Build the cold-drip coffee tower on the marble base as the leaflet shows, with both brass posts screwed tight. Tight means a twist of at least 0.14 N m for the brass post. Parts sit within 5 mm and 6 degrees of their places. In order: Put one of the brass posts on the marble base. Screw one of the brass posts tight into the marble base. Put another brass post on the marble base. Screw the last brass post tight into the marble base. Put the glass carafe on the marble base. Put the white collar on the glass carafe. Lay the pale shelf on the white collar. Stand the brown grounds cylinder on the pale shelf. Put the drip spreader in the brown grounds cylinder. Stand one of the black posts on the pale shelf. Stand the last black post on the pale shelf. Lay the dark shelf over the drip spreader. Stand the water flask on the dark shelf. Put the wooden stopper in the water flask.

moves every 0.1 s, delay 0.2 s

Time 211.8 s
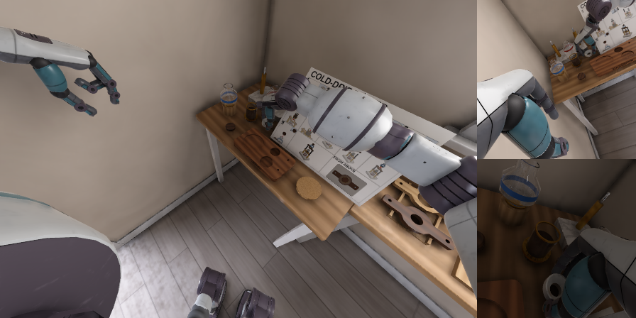C557 R529629387500600500491500600044t522524653i530588655m505589654e614579280 L406570336500600500435500424022t521471654i522413655m509445593e328579247

R509457530500515500500e486476522
R510464539499517500500e477480526
R512471547499517499500e472481527
R513478551500514499500e469482527
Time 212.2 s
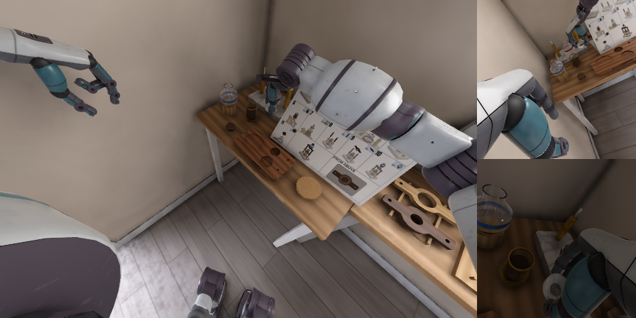C557 R532612400499600499511501599044t522524653i530588655m505589654e609570288 L406570336500600500435500424022t521471654i522413655m509445593e328579247

R514484552501512499500e468483526
R514488549501512499500e467485524
R512493544501512500500e467488522
R509498533501511500500
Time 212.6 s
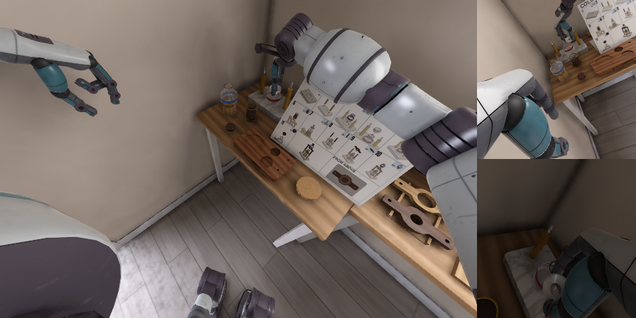C557 R538606418500600499527501596044t522525653i530588655m505589654e596563299 L406570336500600500435500424022t521471654i522413655m509445593e328579247

R506503521501510499500
R503506510501507499500
R501507504
R501506501501501499500
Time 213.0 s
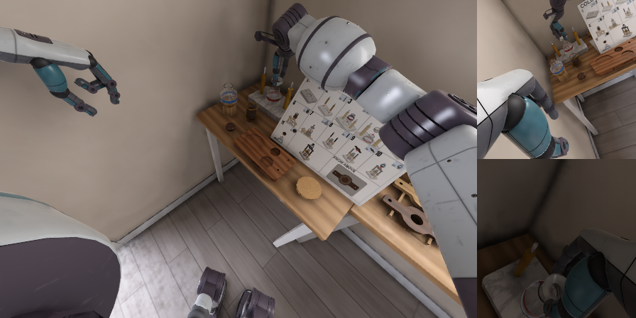C557 R540607428499600499540501591044t522525653i530588655m505589654e587561304 L406570336500600500435500424022t521471654i522413655m509445593e328579247

hold
hold
hold
R500502500
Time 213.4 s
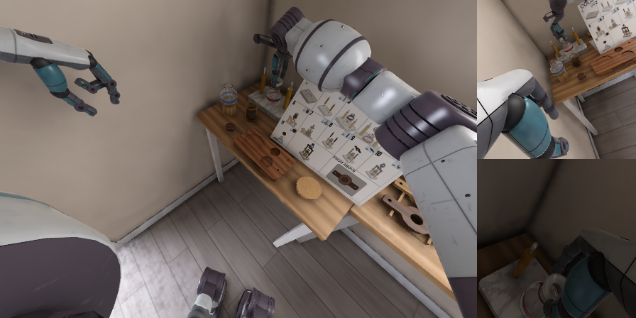C557 R540608429500600500541500591044t522525653i530588655m505589654e586561304 L406570336500600500435500424022t521471654i522413655m509445593e328579247

R500504500
R499506500
R499506501501500500500
R499506501
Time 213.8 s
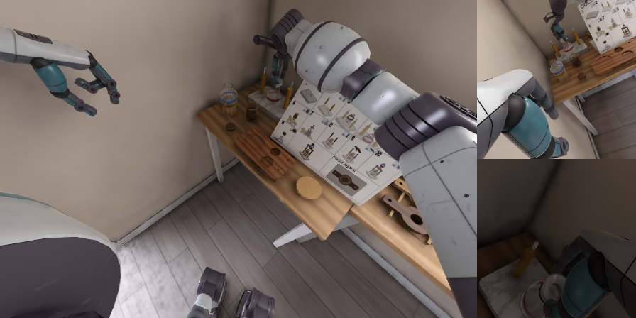C557 R540609429500600500541500591044t522524653i530588655m505589654e586562304 L406570336500600500435500424022t521471654i522413655m509445593e328579246

R500506500
R500506499
R500506500
R500506500
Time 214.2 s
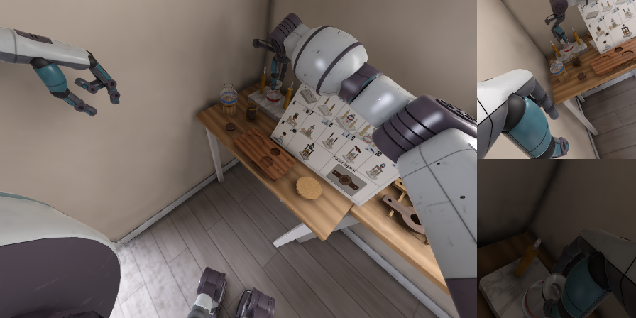C557 R540611429500600501541499591044t522525653i530588655m505589654e586564303 L406570336500600500435500424022t521471654i522413655m509445593e328579246

R500506500
R500506500
R500505500
R500504500
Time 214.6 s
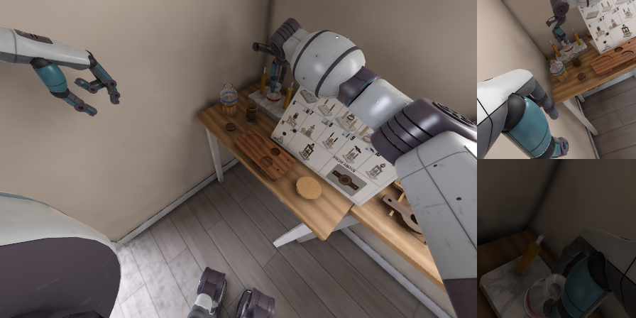C557 R540614429500600501541499591044t522524653i530588655m505589654e586565303 L406570336500600500435500424022t521471654i522413655m509445593e328579246

R500500500
hold
hold
hold
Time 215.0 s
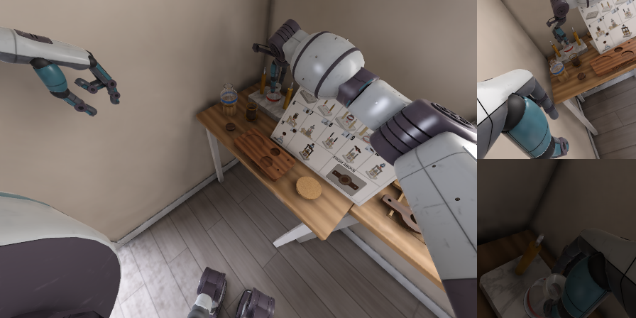C557 R540614429500600501541499591044t522524653i530588655m505589654e586565303 L406570336500600500435500424022t521471654i522413655m509445593e328579246

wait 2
Rt500507499i500495499m500498499
Rt500501500i500500501m500499500
Rt500499500i500501500m500501500
hold
Rt500499500i500501499m500501500
Rt500499500i500501500m500502500
Rt500495500i500505500m500506500
Rt500492500i500510500m500509500
Rt500490500i500512500m501510500
